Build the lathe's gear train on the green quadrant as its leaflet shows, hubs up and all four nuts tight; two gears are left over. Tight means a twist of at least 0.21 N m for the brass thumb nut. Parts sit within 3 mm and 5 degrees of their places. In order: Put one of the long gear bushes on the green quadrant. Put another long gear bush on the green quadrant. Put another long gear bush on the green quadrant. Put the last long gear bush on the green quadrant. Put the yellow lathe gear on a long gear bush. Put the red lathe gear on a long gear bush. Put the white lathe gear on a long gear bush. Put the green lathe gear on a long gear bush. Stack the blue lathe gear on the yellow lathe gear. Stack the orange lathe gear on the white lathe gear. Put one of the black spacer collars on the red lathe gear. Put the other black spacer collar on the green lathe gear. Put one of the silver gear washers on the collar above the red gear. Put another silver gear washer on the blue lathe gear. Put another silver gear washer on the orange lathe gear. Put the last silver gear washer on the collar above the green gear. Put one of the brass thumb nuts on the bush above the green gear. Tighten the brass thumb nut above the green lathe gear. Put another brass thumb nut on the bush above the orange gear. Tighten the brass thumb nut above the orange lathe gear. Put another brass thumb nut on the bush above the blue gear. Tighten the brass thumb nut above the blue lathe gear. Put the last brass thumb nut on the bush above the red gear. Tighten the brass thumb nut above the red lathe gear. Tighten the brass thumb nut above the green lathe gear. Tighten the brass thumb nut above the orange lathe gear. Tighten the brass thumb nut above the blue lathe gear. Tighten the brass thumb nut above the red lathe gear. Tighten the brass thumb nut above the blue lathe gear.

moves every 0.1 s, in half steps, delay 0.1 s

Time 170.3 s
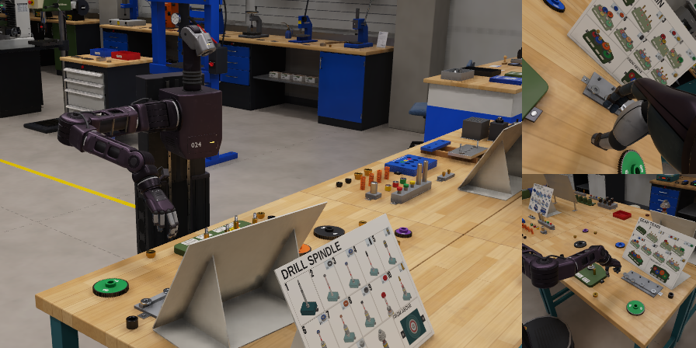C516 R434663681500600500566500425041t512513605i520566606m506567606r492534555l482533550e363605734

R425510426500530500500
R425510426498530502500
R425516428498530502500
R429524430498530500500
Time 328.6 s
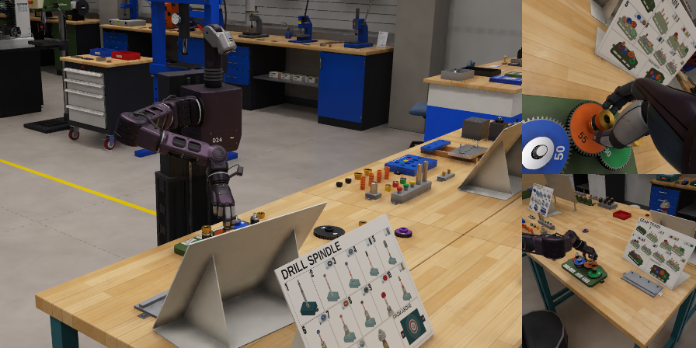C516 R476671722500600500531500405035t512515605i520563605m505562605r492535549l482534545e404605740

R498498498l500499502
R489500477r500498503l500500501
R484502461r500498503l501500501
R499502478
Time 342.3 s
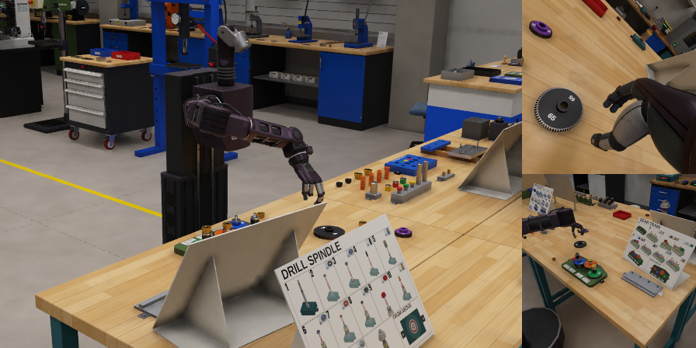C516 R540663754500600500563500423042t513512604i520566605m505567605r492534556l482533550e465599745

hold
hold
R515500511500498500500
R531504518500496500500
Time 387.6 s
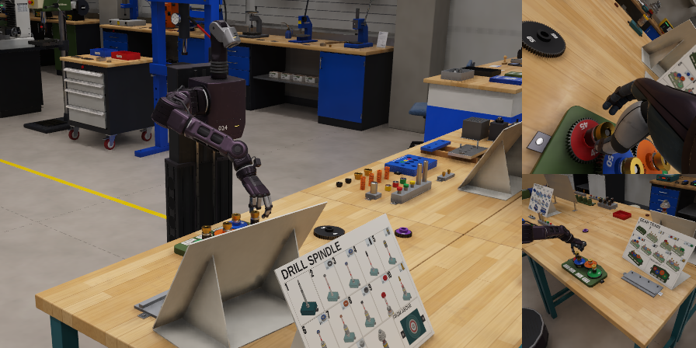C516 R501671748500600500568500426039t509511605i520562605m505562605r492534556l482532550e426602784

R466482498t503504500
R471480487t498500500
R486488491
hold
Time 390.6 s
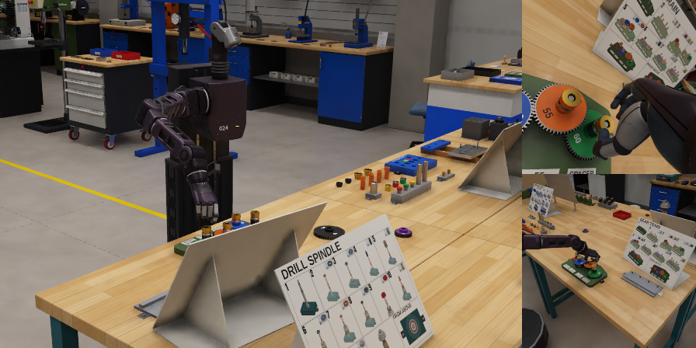C516 R463669714500600500546500411021t513516590i514562591m505536562r492533555l482533550e412605785

R500518502
Ri500502500
hold
hold
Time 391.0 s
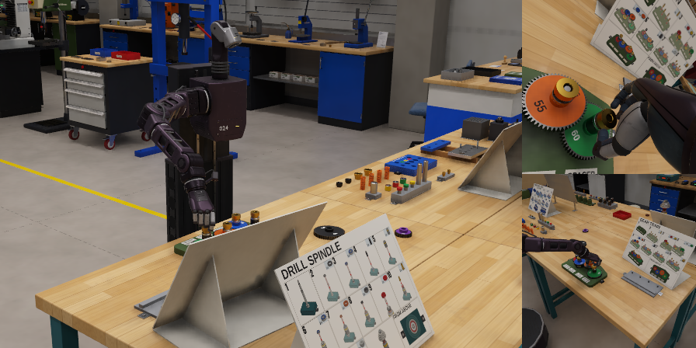C516 R462674713500600500545500410022t513515591i513563591m505536563r492533556l482533550e413607785

Rt501505499i500495500
hold
Rt501505500
Ri500495500
hold
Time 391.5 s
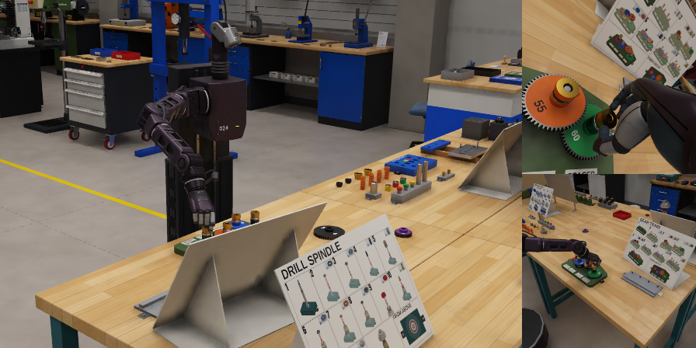C516 R462673713500600500545500410016t514520590i514559591m505536563r492533556l482533550e413607785

Rt500500499i501497499
Rt500508497i501491496m500500498r500500498l500500498
Rt501515494i503485492m500500497l501500498
R500500504500508500500t501517493i503483491r500500497
R500502504500522500500t502518492i504481490m500500497l501500498
R498504502500534500500t502514495i503485493m500500497r500500498
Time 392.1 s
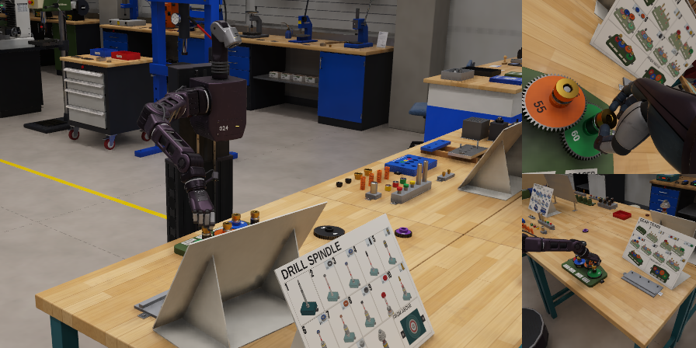C516 R462673713500600500543500410013t514521590i514557591m505536560r492533554l482533549e413607785

R498504502500540500500t502511496i502487495r500500498l500500498e512500497
R498504502500542502500t504513495i503486494m500500497r500500498l500500498
R498504502500542502500t505515494i503484492r500500498
R498504502500544500500t505517493i503483491m500500498r500500498l500500498
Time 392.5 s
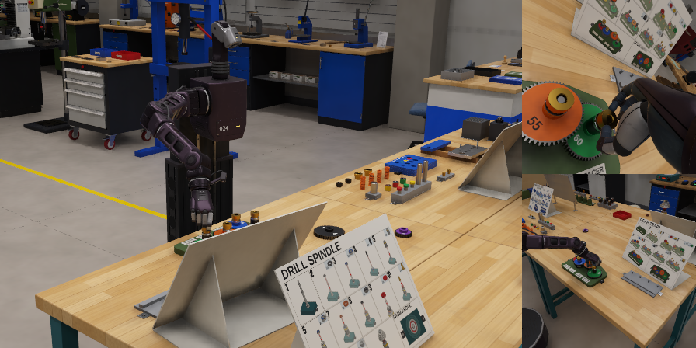C516 R462673713500600500519500402013t511521590i515557591m505537557r492533551l482533546e416606785

R500504504500544500500t506519492i502481490m500500498r500500498
R500504504500536500500r500501498l500501498
R500504502500526502500m500501498
R496504504500518502500
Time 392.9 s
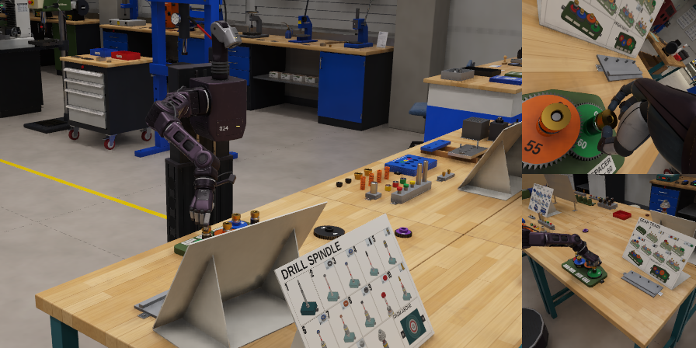C516 R462673713500600500491500400013t510522590i514557592m505537554r492533549l482534544e421605784

R496504504500516500500
R496504504500516500500t510519491r500501499l500501499
R496504504500516500500
R496504504500514500500
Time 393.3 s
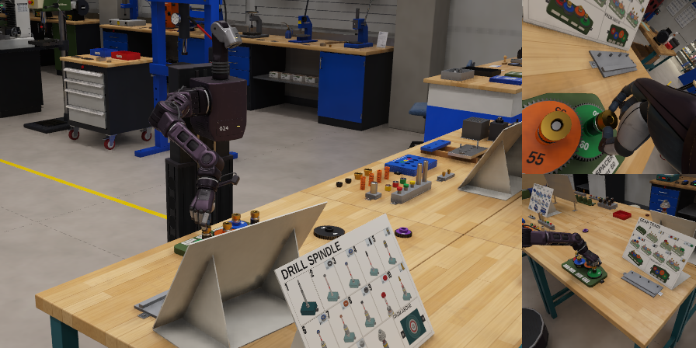C516 R462673713500600500480500402013t509522590i514557592m505538553r492534548l482534543e423605784

R496504504500514500500
R498504504500514500500r499501499
R498504504502514502500
R500498502500498500500
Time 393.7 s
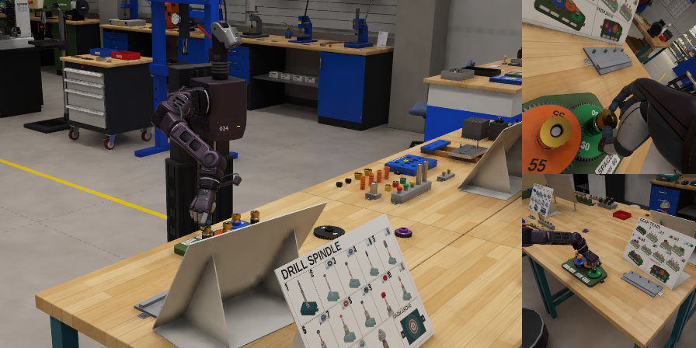C516 R462673713501600499472500404013t509522590i514557592m505538553r492535547l482535543e425606784

hold
hold
hold
Rt510519491i504482490
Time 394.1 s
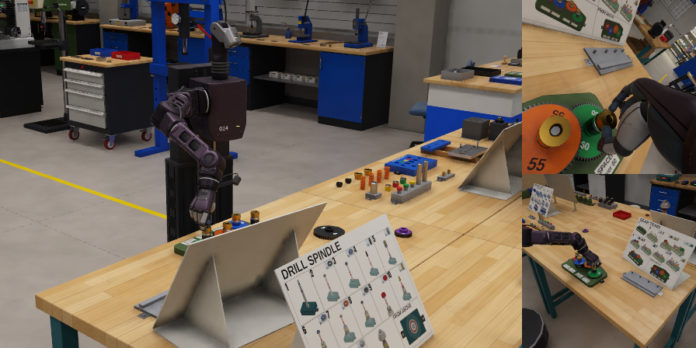C516 R462673713501600500474500403013t510521591i514557592m505538553r491536547l482535543e424606784

Rt507513495i502487494
R500496502t502503499i501497499
R500494502t500498500i500501500
Rt499496500i499504500
Rt499493500i499508500m500500501r500500501l500500501
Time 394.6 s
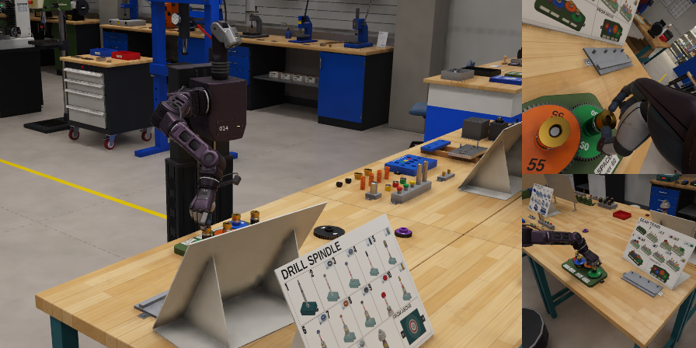C516 R462673713501600500474500403014t511520591i514557592m505538553r491536547l482535543e424605784

Rt501495500m500499505r500500503l500499503
Rt503498500m500498506r501497504
R502496504i500501500m500499506r500499505l501498504
R502486504500496500500m500500505r500499502l500499502
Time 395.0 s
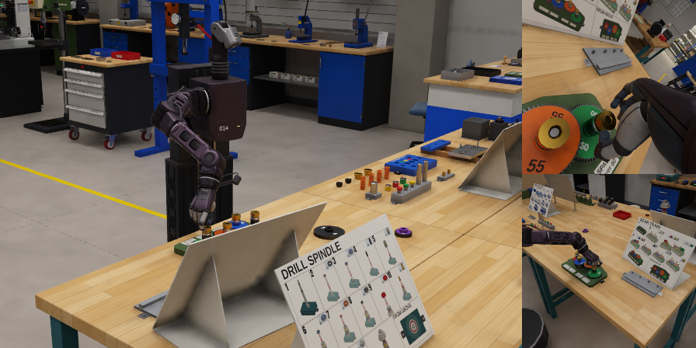C516 R462673713501600500473500404023t512515591i513564592m505536558r492534550l481534545e424605784

R502474504500490500500t501500500r500500502
R506466508500480500500r500500502l500500501
R515466513500470500500
R523474517500464500500r500500502l501500501
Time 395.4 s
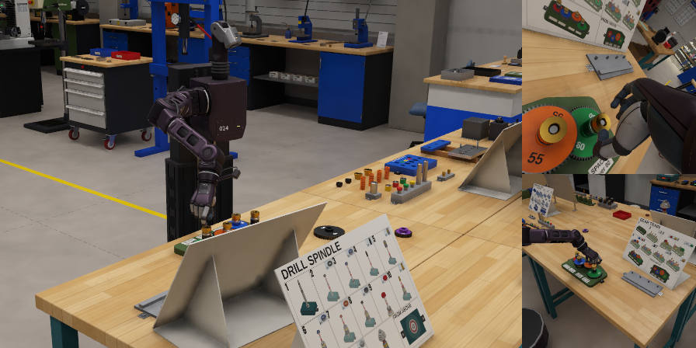C516 R463668714500600500483500401023t513515591i513564592m505536562r492534553l481533547e422603784

R531482520500464500500r500500502l500500501
R533492522500464500500l500500501
R535496524500464500500l500500501
R535502524500462500500
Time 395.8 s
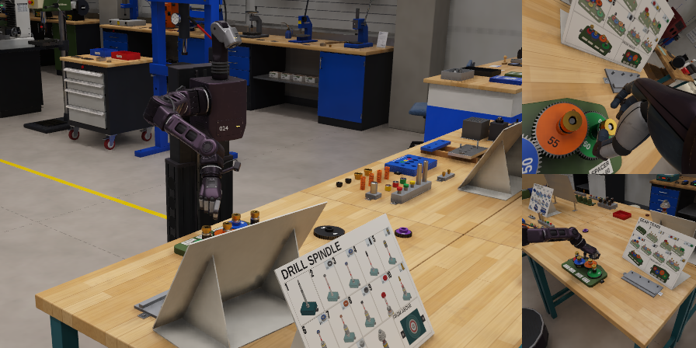C516 R469665717500600500509500400023t513515591i513564592m505536562r492534555l482533549e418601785

R533506522500462500500l501500501
R527516519500462500500
R521524515500464500500
R513532511500472500500
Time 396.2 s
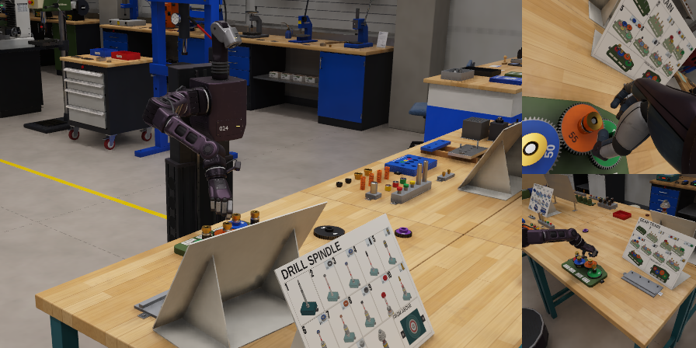C516 R475668721500600500535500406023t513515591i513564592m505536562r492534555l482533550e418602785

R506532506500484500500
R502524504
hold
hold
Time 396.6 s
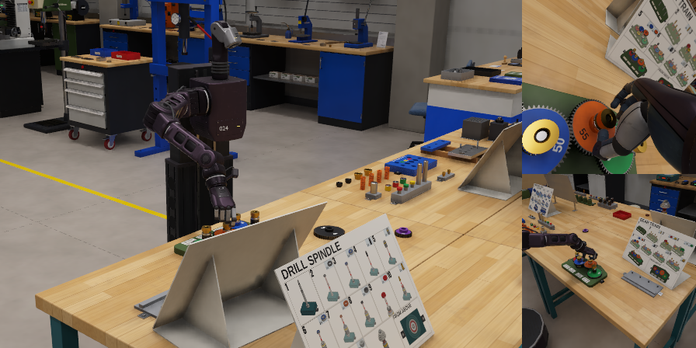C516 R476673722500600500545500411023t513515591i513564592m505536562r492534555l482533550e418606784

hold
Rt501504500i501494500
hold
Ri501494500
Rt500503500i500494500
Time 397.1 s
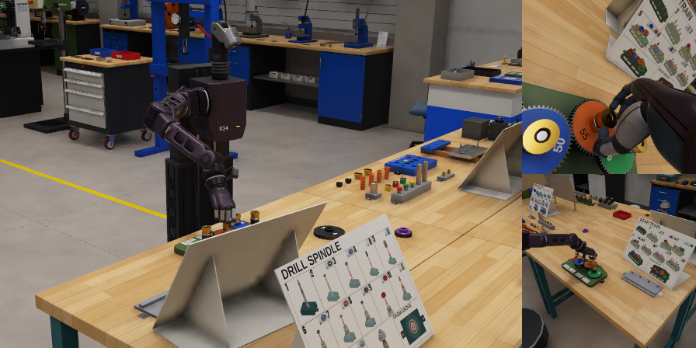C516 R476673722500600500545500411017t514518591i514559592m505536562r492534555l482533550e418606784

Rt500502500i499499500
Rt501502500i500500499
Rt500499499i500497498
Rt501506497i502489495m500500499r500500499l500500499
Rt501514494i503483492m500500497r500500497l500500498
Rt502518493i504480490
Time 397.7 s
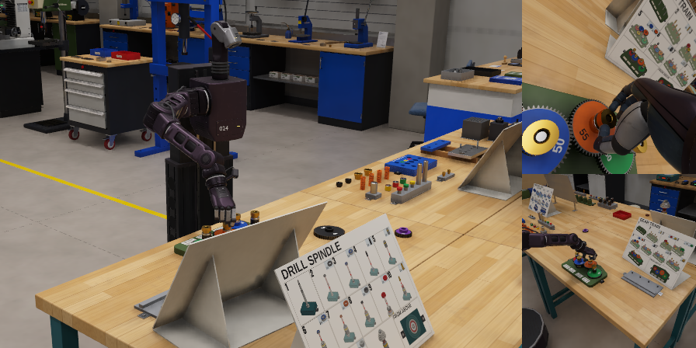C516 R476673721500600500545500410013t514521590i514557591m505536561r492534555l482533549e418606784

R500498504500504500500i504481490m500500497l500500498
R500502504500518498500i504480489m500500497r500500498l501500498
R500504502500530498500t502518492r500500498
R500504502500538500500m500500497r500500498l500500498
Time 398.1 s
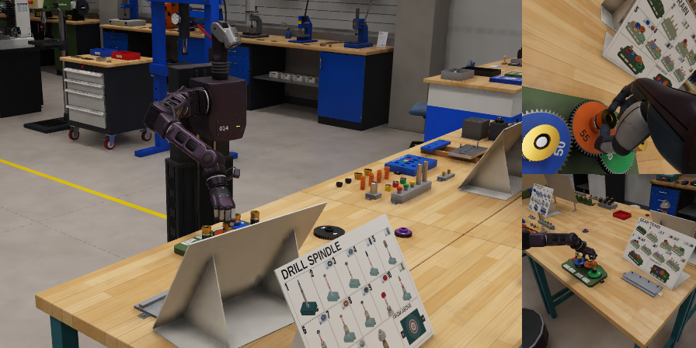C516 R476673721501600500535500406013t513521590i515557592m505536557r492534552l483533546e419606784

R500506502500542502500r500500498l500500498e526490499
R500506502500542502500
R500504504500542500500t505518492m500501498r500500498l500501498
R498504504500544500500
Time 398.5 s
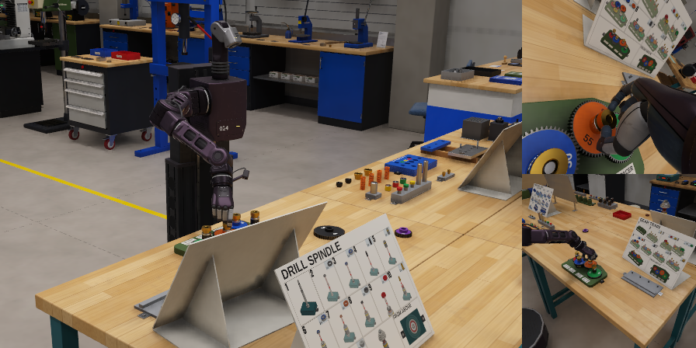C516 R477673721500600500511500401013t511521590i516557592m505536555r492534550l482533545e423604784

R498506504500542500500
R498504504500542502500m500501499r500501499l500501499
R500504504500538502500
R500504504500528500500
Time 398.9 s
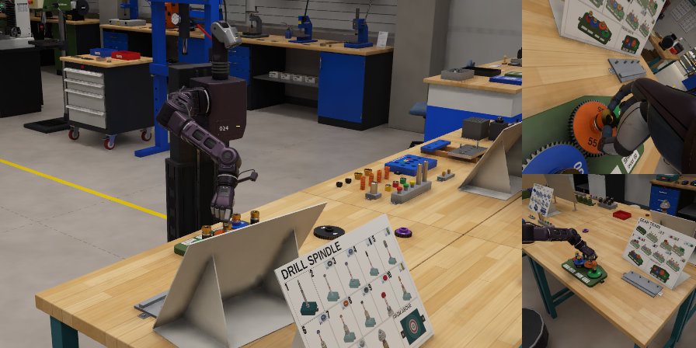C516 R477673721500600500479500402013t509522590i516557592m505538553r492534548l482535543e430604784

R498504504500518500500t509518492r500501499
R498504504500516500500
R498504504500514500500
R498504504500514500500
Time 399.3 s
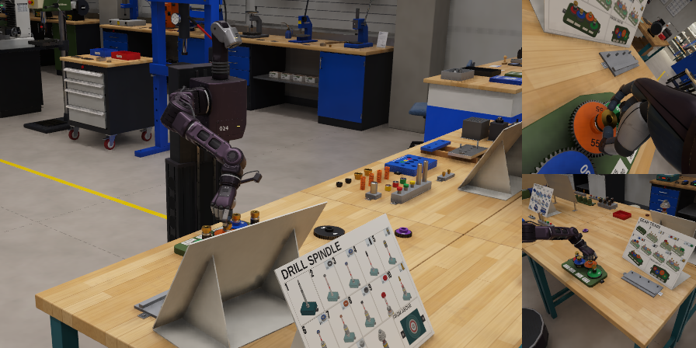C516 R477673721501600499470500405013t509522590i516557592m505538553r492535547l482535543e432605784

R498504504502514502500t511518492r499501500
R498504504502514502500
R498504504500512500500
R498504504500512500500
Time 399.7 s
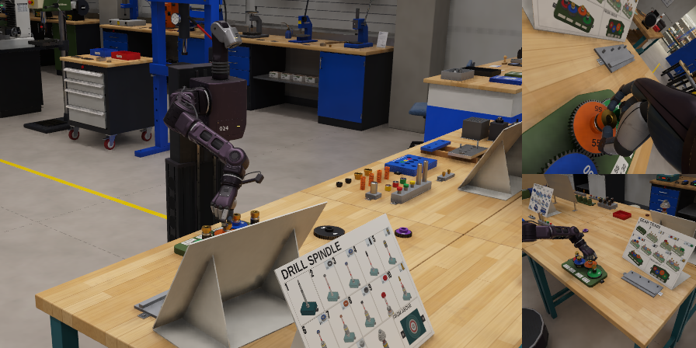C516 R476673721500600500463500407013t509522590i516557592m505538553r491536547l482535543e435605784

R500506504500512500500
R500506504500512500500t511518491
R500506504500512500500
hold
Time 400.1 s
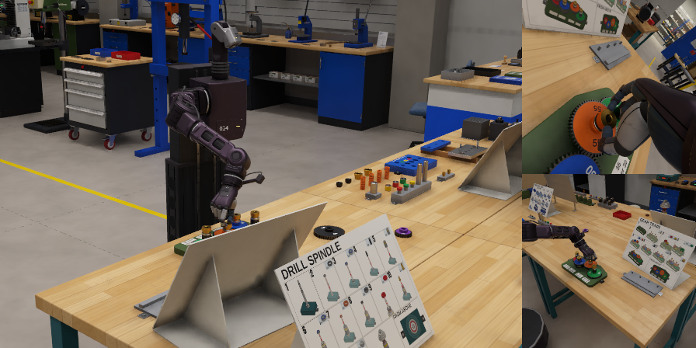C516 R476673721501600500457500410013t510522590i516557592m505538553r491536547l482535543e436606784

hold
R500502504t508513495i501485493
R500500504t502503499i500496499
Rt500498500i500501500
Rt499496500i499504500
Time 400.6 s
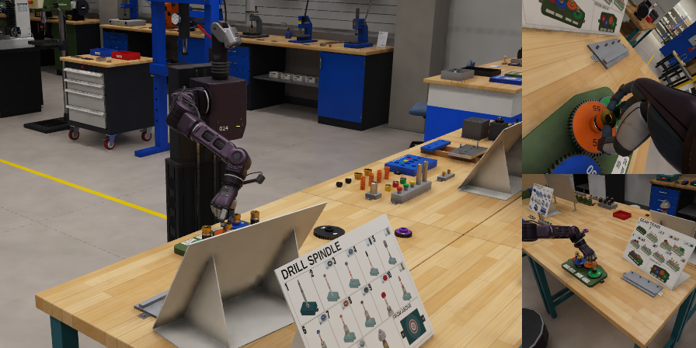C516 R476673721501600500455500411013t510522590i517557592m505538553r491536547l482535543e437606784

Rt499493500i499508499m500500501r500500501l500500501
Rt501493500i499508499m500499504l500499503
Rt503497500i498504499m500498506r500498505
R500490502500498500500i498500500m500499506r500499503l501498504
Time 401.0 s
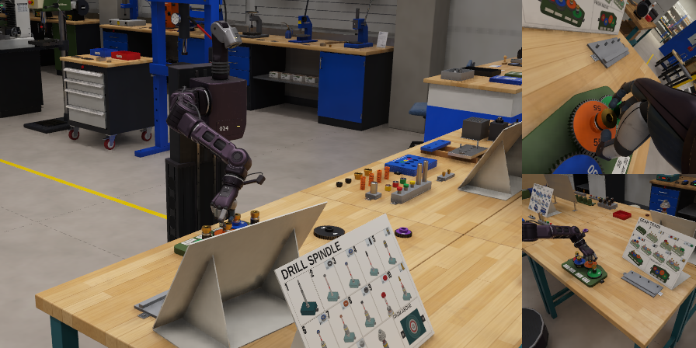C516 R476673722501600500454500411023t510515590i516564592m505538554r491536548l482535544e437606784

R500476502500494500500m500500505r501498504l500500503
R502468506500484500500t501500500i499499500r500499503
R504470510498472500500t501500500m500500502l500500501
R503476514500462500500r500500502l500500501
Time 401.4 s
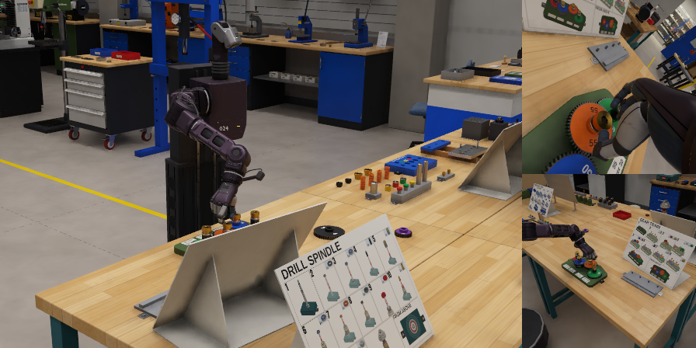C516 R476670722501600500459500409023t513515590i514564592m505537561r492534553l481534548e435604784

R505480518500460500500m500500501
R507484522500460500500
R507488524500460500500r500500501l501499502
R507492526500460500500
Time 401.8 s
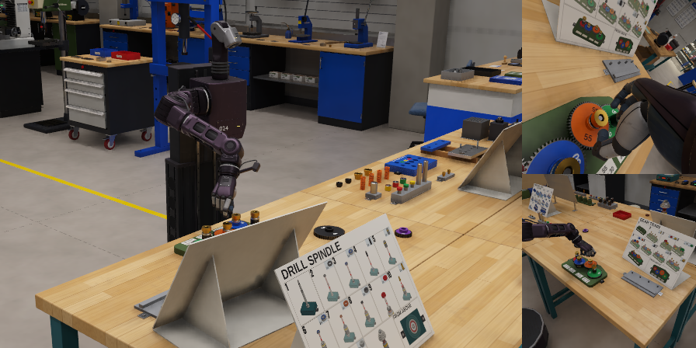C516 R477666725500600500485500401023t513515590i514564591m505537562r492533555l481534549e426600784

R507496526500460500500
R507498526500460500500
R507498528500460500500
R509498528500460500500
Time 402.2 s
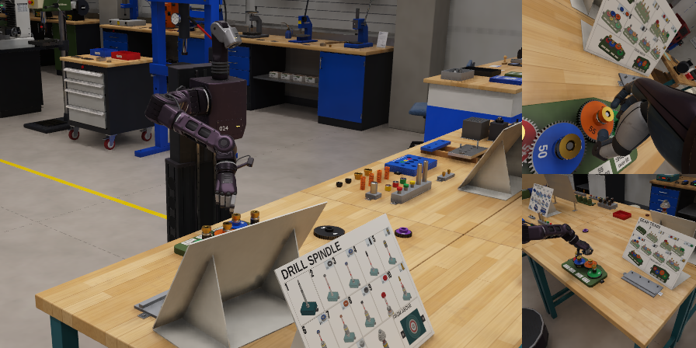C516 R479665730500600500514500401023t513515590i514564591m505537562r492533555l482533550e419599785

R509500526500460500500
R509502526500460500500
R507504526500460500500e480496505
R507506526500462500500
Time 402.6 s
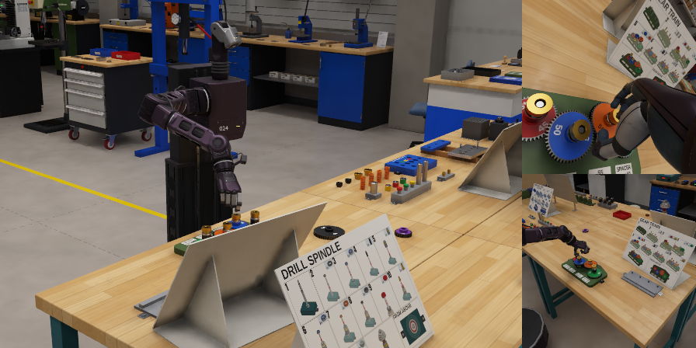C516 R480665735500600499541500409023t513515590i514564591m505537562r492533555l482533550e413600786

R507510524500462500500
R505514520502460500500
R503518516502460500500
R502524510500466500500
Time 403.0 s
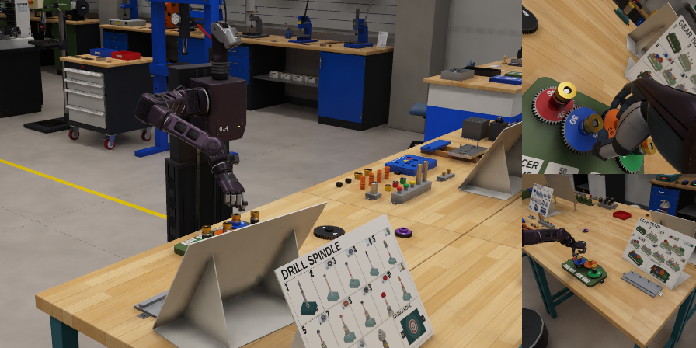C516 R482668739499600500568500426023t513515590i514564591m505537562r492533555l482533550e410600786

R502528506500480500500
R502524504500490500500
hold
hold
